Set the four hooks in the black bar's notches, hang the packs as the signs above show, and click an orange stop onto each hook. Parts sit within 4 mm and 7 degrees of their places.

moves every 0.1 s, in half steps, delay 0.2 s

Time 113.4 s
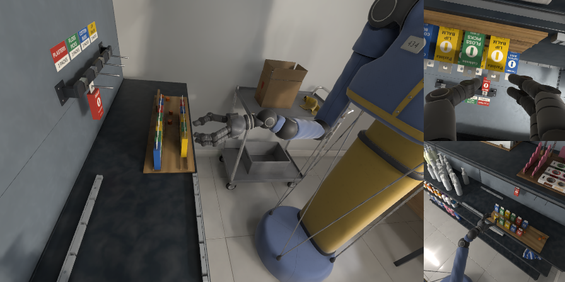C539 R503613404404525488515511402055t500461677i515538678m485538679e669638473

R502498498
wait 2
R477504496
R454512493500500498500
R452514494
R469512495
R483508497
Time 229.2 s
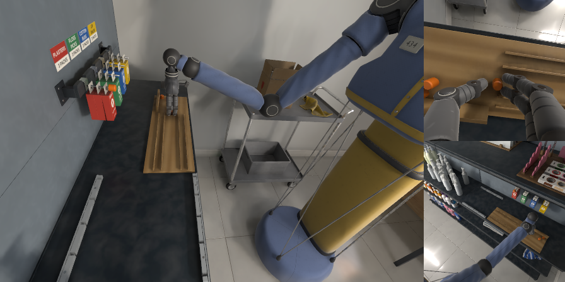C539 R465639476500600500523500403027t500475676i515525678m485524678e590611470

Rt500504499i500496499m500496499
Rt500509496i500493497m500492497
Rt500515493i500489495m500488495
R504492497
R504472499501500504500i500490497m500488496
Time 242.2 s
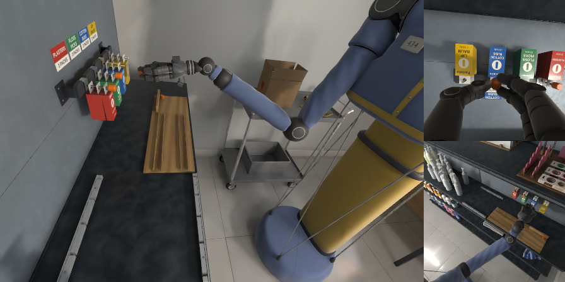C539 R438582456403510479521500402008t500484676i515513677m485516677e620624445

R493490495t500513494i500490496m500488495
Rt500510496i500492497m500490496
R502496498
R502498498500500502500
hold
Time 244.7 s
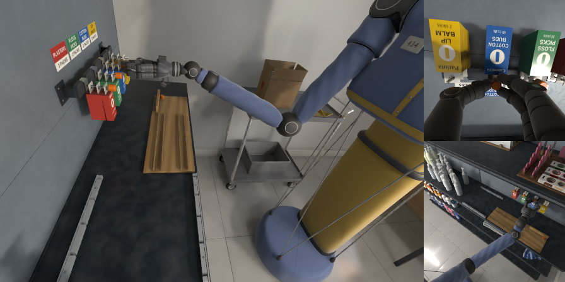C539 R425579454402498478522500402008t500484675i515514677m485516677e609620447

Rt500513494i500490496m500487495
Rt500515493i500488495m500485494
hold
hold
hold
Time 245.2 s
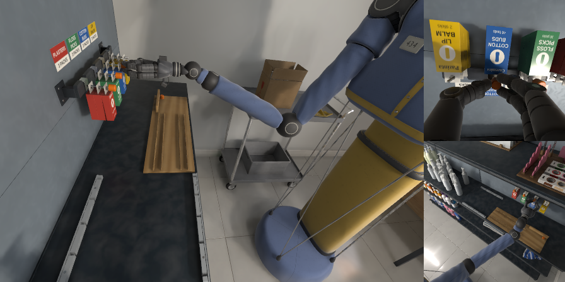C539 R425579454402498478522500402008t500484676i515514677m485516677e610620446

Rt500511495i500491496m500489495
Rt500504499i500497499m500496499
Rt500499500i500501500m500501500
Rt500498500i500502500m500502500
Rt500497500i500503500m500503500
Rt500496499i500504499m500504499
Rt500493500i500508500m500506500
hold
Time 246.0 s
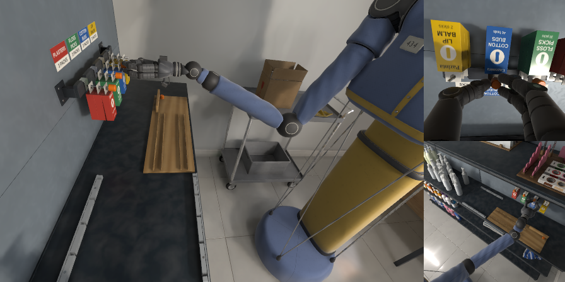C539 R426579454402498478522500402014t500481676i515516678m485519678e610620446

Rt500496501i500505501
hold
R508496499
R523496502
R540498508e522512500
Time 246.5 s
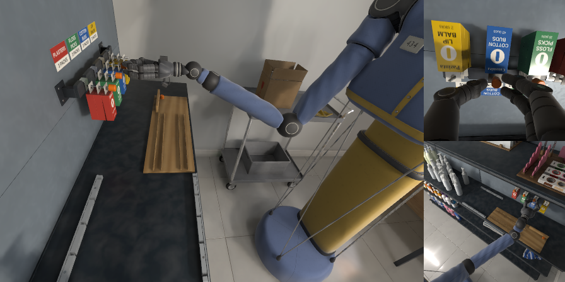C539 R426579454402498478522500402027t500474676i515524678m485524678e611620446

R552508522504504489500e529514501
R555518540508508476500e526514508
R540532556514512461500e506506521
R524544571520514450500e480498540
R516548574524514446500e463494561
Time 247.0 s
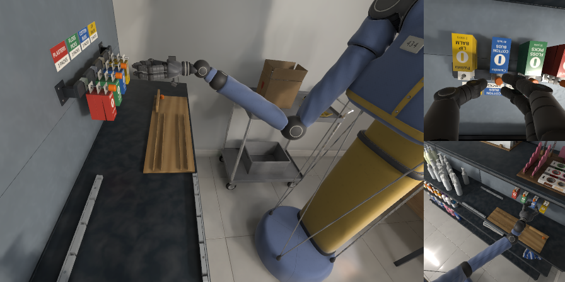C539 R434581458402505480520501402027t500474676i515524678m485524678e618624446

R516550576523510444500
R518546576521506442500
R519546580521500442500
R517550580519496440500
R515550581514492439500
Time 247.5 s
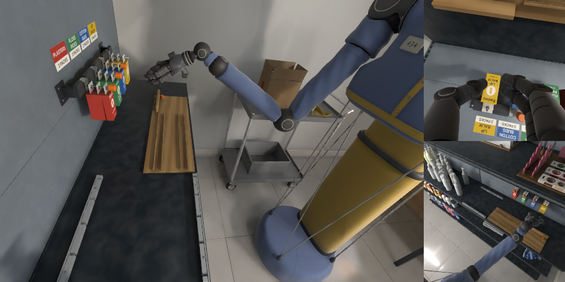C539 R441596478414550495513512402027t500474676i515524678m485524678e609623464

R515550579510488438500
R514550577508488438500
R515550579504488439500
R515548577501488441500
R513534557499490456500
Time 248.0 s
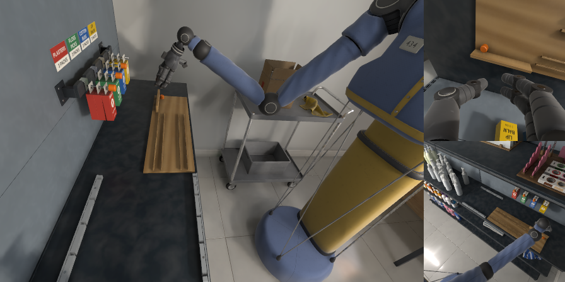C539 R445612500452588500528515405027t500474676i515524678m485524678e589610478

R509518533500494474500
R506506513500498486500
hold
hold
hold
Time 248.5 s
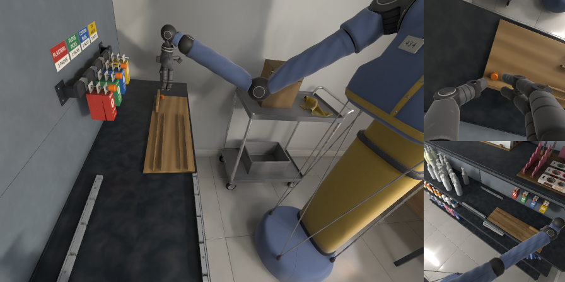C539 R449623515490600498540502408027t500474676i515524678m485524678e575597486

R502498500
hold
hold
hold
hold
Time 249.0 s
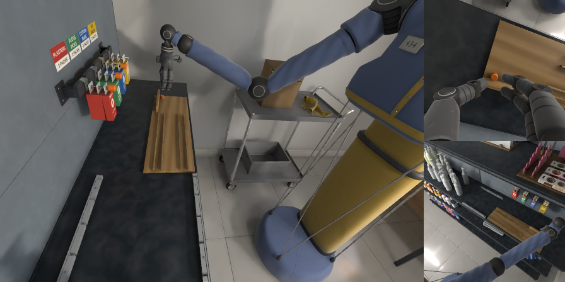C539 R449623515492600498540502408027t500474676i515524678m485524678e575597486

hold
hold
R504496497
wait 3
R500522500503500493500
R498546502504498487500
R498550502502498488500
R498538500501500494500
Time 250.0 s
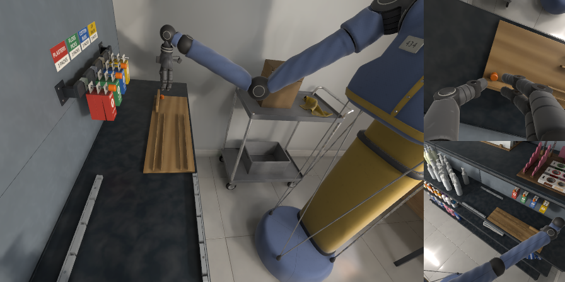C539 R449625515493600499540502408027t500474676i515524678m485524678e575596487

R502526500502500498500
R504518497
R504514497
R504510497
hold
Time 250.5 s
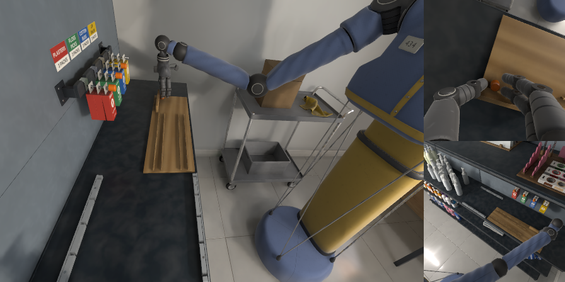C539 R448636516500600501540500409027t500474676i515524678m485524678e574595490

hold
hold
Rt500508500i500492500m500492500
Rt500502500i500499500m500499500
Rt500508497i500494498m500494498
Rt500505500i500495500m500495500
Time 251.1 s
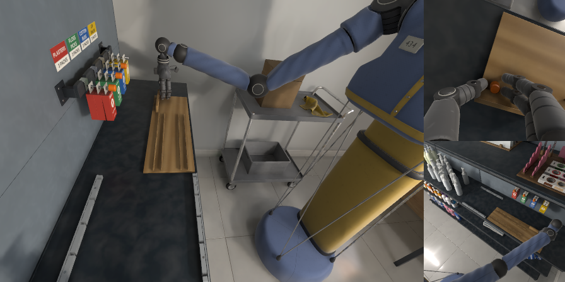C539 R448638516500600501540501409025t500476677i515523678m485523678e574595490

Rt500504500i500496500m500496500
Rt500496501i500497501m500502501
Rt500501500i500499500m500499500
Rt500508497i500495498m500493498
Rt500516494i500490496m500487496
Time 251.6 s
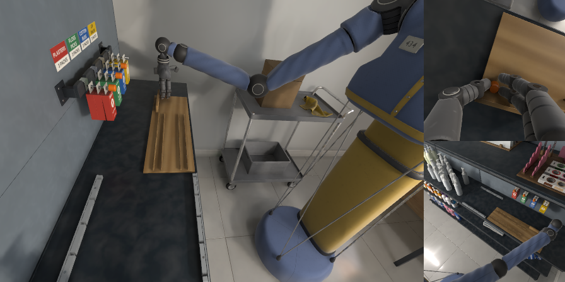C539 R448638516500600501540501409015t500481676i515517678m485519678e574595490

Rt500519492i500487495m500484494
R502484498t500516493
R502462498m500481493
R502444498t500513495m500479492
R503438495501502504500
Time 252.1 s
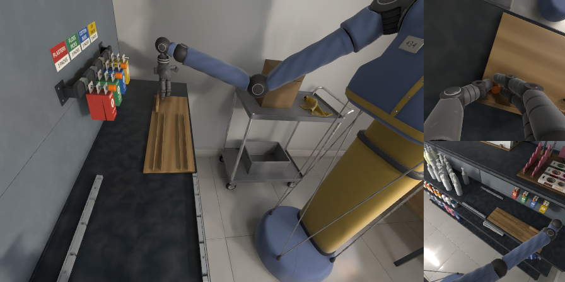C539 R448638516500600501540500409004t500486674i515505673m485521679e574595490

R502440488501504518500i500499500
R502446473500506538500
R502450463501508555500
R501454459499510559500
R501456457498512561500
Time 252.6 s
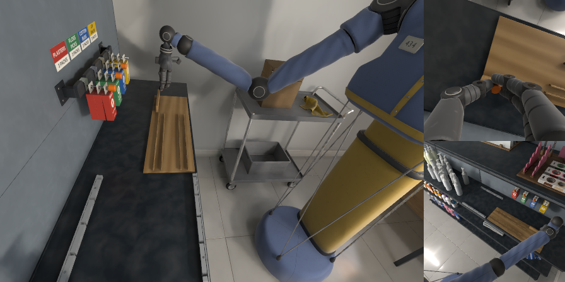C539 R448623513485599501537506407003t500486675i515503673m485521679e577599486

R499458458496512561500e592566467
R497456456492510560500e587558449
R496452452488508561500e577546425
R495446446482506562500e566534408
R494438440475500561500e546516395
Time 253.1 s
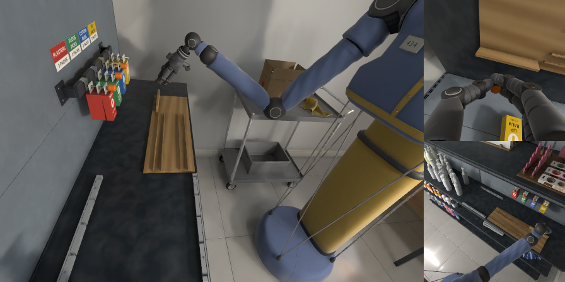C539 R446610502436577502520519404003t500486675i515502673m485521679e601618474

R492432437471492557500m500478492e518496386
R485430436470486553500e491478398
R468434440472482553500e479474431
R446442454480486554500e469478473
R442456469485490547500e469482495
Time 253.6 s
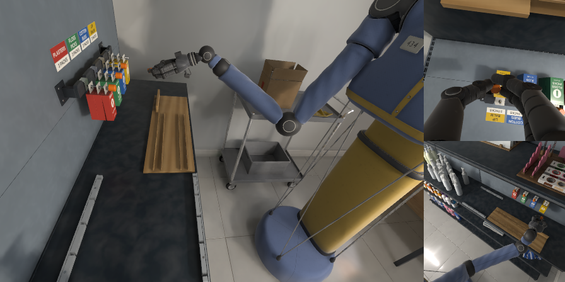C539 R442593486407534487516505401003t500486675i515502673m485521679e610620447

R457474483493496532500e474486504
R479486493497498519500e485492505
R493490495e491496506
R499492496499500504500t500512495m500477491
hold
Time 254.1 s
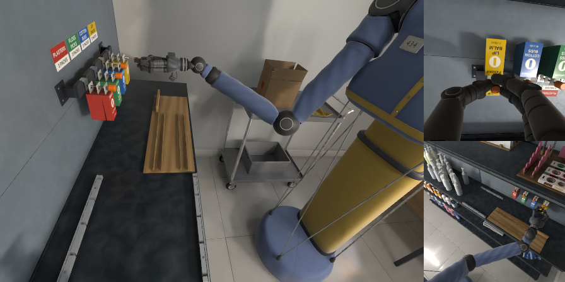C539 R430583479403500478522501403003t500486675i515502673m485521679e604616443

hold
hold
hold
R489494498
R475490496
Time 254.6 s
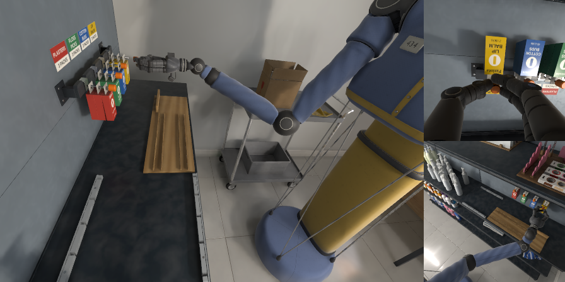C539 R429583479403498478522500403003t500486675i515502673m485521679e604616443

R473490496
R481496497
R487496496
R487494496e484490501
R487494496e482488501
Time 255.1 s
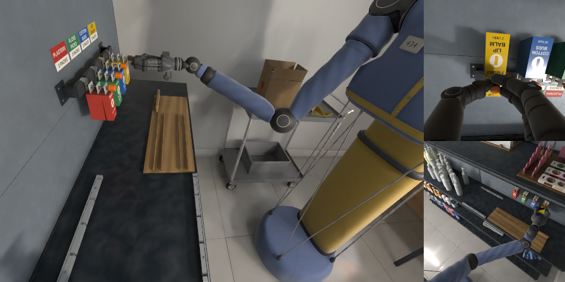C539 R423582478403498477523500403003t500486675i515502673m485521679e600614445

R487494496
R493496497
hold
hold
hold
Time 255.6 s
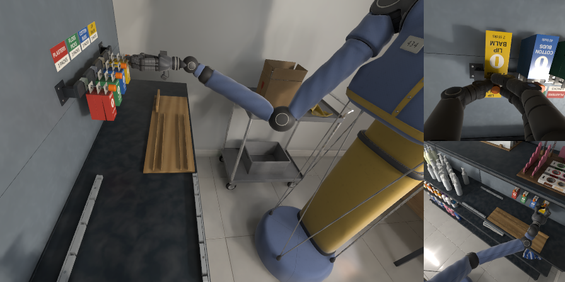C539 R421581478403498477523501403003t500486675i515502673m485521679e598613445

R504498497
R512498500
R512496500
hold
hold
hold
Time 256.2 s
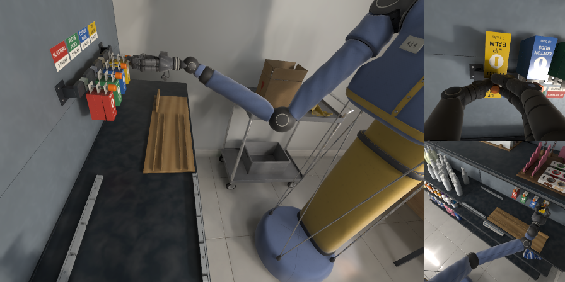C539 R421582478403498477523500403003t500485676i515502673m485520679e599613445

Rt500506498m500488496
Rt500501500m500499500
Rt500499500i500502500m500501500
Rt500498499i500503500m500503499
Rt500497499i500505500m500503499
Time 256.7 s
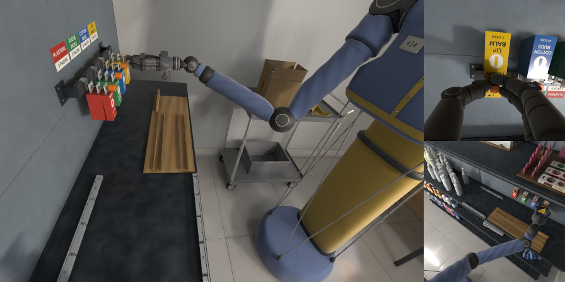C539 R422582478403498478522500403004t500484676i515502673m485521679e599613445

Rt500492500i500514502m500507499
Rt500482500i500524504m500514499
Rt500478501i500530505m500519500
Ri500524503m500513500
Ri500515501m500506500
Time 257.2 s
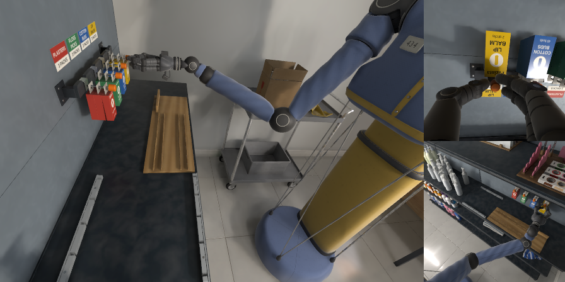C539 R422582478403498478522500403024t500475676i515515675m485529678e599613445

Rt500496500i500507500
hold
R514496500
R533496503
R558496507500496502500e527518504
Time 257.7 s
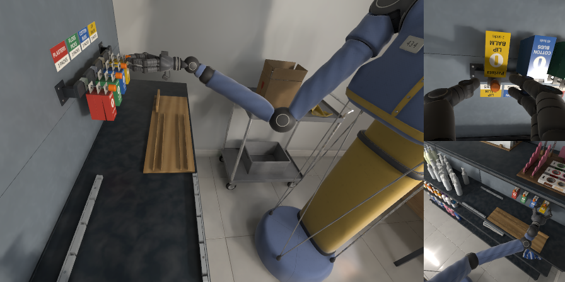C539 R422582478403498478522500403059t500458677i515539678m485541678e599613445

R583496513501488504500e534526521
R602496516500482500500i500501500e539532540
R614496518500482490500e541532554
R614494518504492473500e540528544
R603492512509506456500e530518521
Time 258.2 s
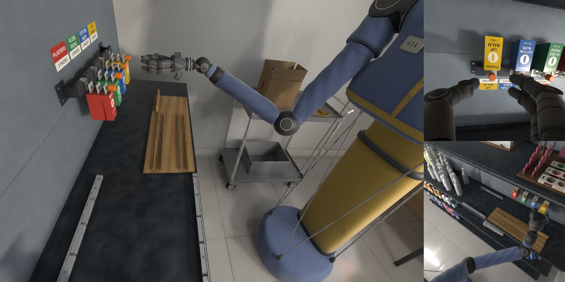C539 R439582481404498471529501404060t500458677i515540678m485541678e608620447

R580490503511514454500e511506506
R553490502509514466500e497500505
R529496501507510479500
R512498502
hold
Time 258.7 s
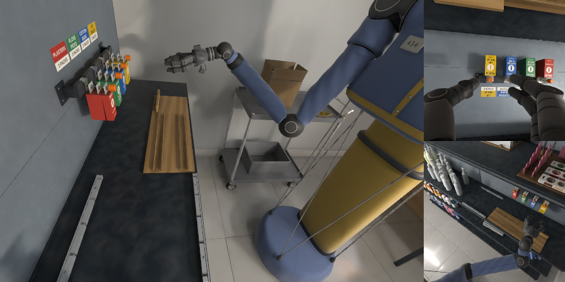C539 R462581484407527476525497403060t500458677i515540678m485541678e616624451

hold
hold
hold
hold
hold
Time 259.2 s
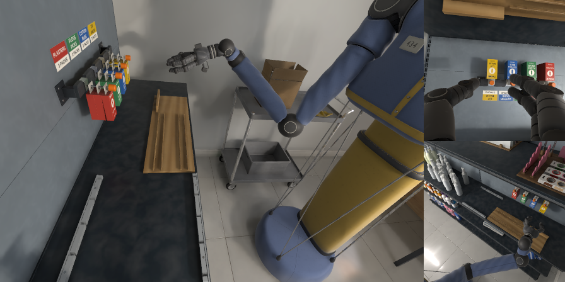C539 R464581485408534479522498402060t500458677i515540678m485541678e615624451

hold
hold
hold
hold
hold
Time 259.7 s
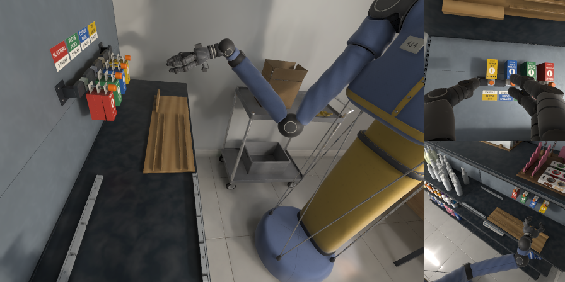C539 R464581485408534479522498402060t500458677i515540678m485541678e615624451

hold
hold
hold
hold
hold
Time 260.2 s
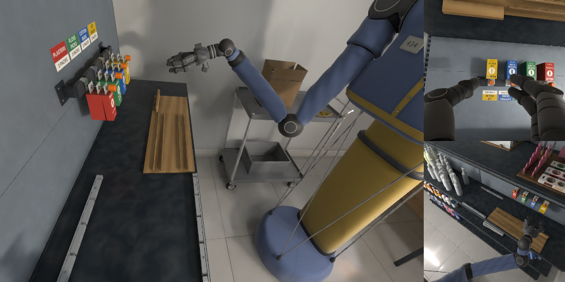C539 R464581485408534479522498402060t500458677i515540678m485541678e615624451

done
